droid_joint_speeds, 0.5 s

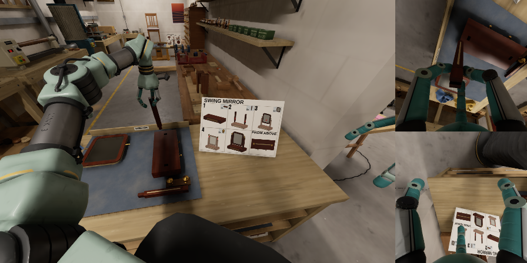R joints 120 53 -93 103 -117 134 94, 440 -294 354, 0 0 -100, 0 100 0, 142, tips 0 -82 147, 71 41 147, -71 41 147. L joints 107 44 -102 52 -126 121 -129, 596 463 266, 1 8 -100, -8 -99 -8, 28, tips 0 9 145, 19 -15 146, -29 -17 147. Torso joints 379. Base. Head 21 40. Camera 106 31 603, 71 28 -65, 36 -93 0

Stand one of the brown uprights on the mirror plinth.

[0.00, 0.00, 0.00, 0.00, 0.00, 0.00, 0.00, 0.00, 0.000, 0.000, 0.000, 0.000, 0.000, 0.000, 0.000, 0.000, 0.000, -0.02, -0.07, -0.03, 0.00, 0.06, -0.01, -0.24, 0.91, 0.000, 0.000, 0.000, 0.000, 0.000, 0.000, 0.000, 0.000, 0.000, 0.000, 0.000, 0.000, 0.000, 0.00, 0.00]
